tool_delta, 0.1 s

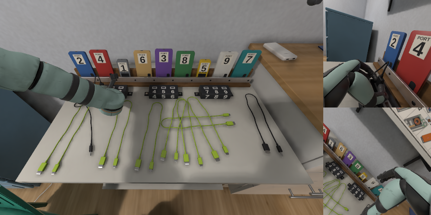R 189 38 258, 0 100 0, 0 0 100, 81, tips 13 -10 103, 18 89 104, 3 90 105. L -262 399 448, -1 51 86, 100 4 -1, 5, tips 18 -27 91, 15 -51 91, 5 -38 53. Base. Head 0 33. Camera 433, 0 77 63, 100 0 0

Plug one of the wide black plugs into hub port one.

R500500500500500500500 L498500502500500500499t500500500i499499500m500500500 B500500500
